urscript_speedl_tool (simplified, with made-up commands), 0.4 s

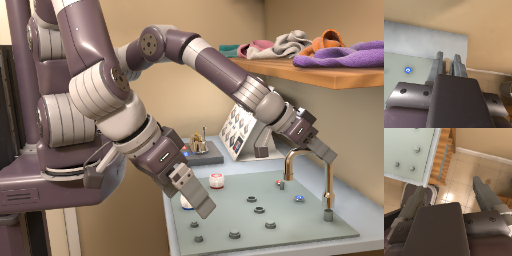R -21 237 577, 47 83 29, 53 -1 -85, 94. L 288 255 825, 74 66 9, 12 1 -99, 21. Base. Camera 423, -1 21 98, 100 6 0

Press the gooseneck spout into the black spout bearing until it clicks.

right: speedl(in_tool([0.000, -0.001, -0.001, 0.00, 0.00, 0.00]), a=5)
right: rq_move(0)
left: speedl(in_tool([0.010, -0.176, -0.094, 0.07, 0.33, 0.31]), a=5)
left: rq_move(224)
set_base([0.000, 0.000, 0.000])
